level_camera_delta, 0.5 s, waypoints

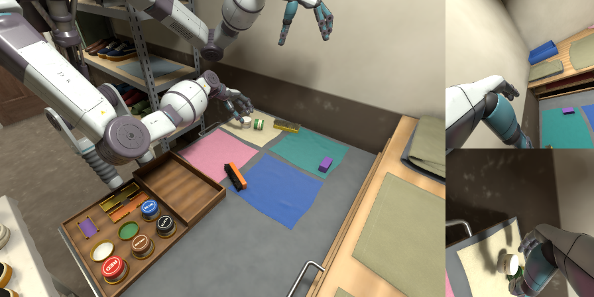R 96 543 900, 60 75 -30, 44 0 90, 69, tips 21 13 153, 30 103 155, 5 103 155. L 273 187 812, 17 98 -5, -94 18 29, 119, tips 21 14 152, 30 -130 154, 6 -130 154. Base. Camera 606, -1 64 77, 100 2 0

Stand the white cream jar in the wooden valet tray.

R499528501500500500501t500499500i500500500m500500500 L500500500 B500500500
